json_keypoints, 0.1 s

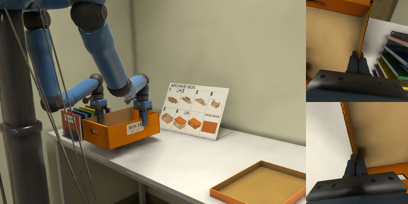R 530 97 134, 1 0 -100, -3 100 0, 7. L 405 321 133, 1 0 -100, -2 100 0, 7. Base. Camera -500 -1191 617, 63 74 -22, 75 -66 -5
{"right": {"points": [529.3, 96.9, 253.6, 530.3, 83.6, 133.6, 529.6, 110.2, 133.6]}, "left": {"points": [403.6, 321.7, 252.7, 404.4, 334.8, 132.7, 405.0, 308.2, 132.7]}, "base": [0.0, 0.0, 0.000]}

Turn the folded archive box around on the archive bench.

{"right": {"points": [532.5, 97.7, 252.2, 533.1, 87.8, 132.2, 532.6, 107.9, 132.2]}, "left": {"points": [407.3, 323.6, 251.3, 406.8, 333.0, 131.3, 407.1, 312.9, 131.4]}, "base": [0.8, 0.2, 0.000]}
